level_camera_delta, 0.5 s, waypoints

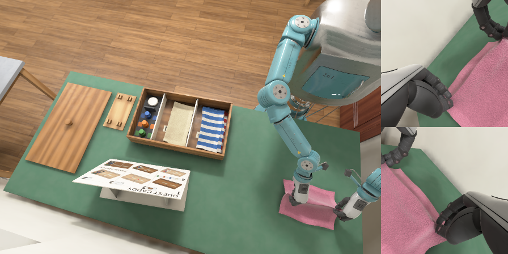R 411 989 65, -1 100 -3, -12 -3 -99, 0, tips 17 43 122, 23 58 125, 5 55 124. L 588 990 11, -1 100 -2, 45 3 89, 0, tips 16 -42 122, 20 -58 125, 4 -57 125. Base. Camera 1063, -4 93 37, 100 4 0

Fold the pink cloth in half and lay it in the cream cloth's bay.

R500456500500500500500t502523489i497483493m500493496 L500456500500500500499t503477489i501519492m500508496 B500500500
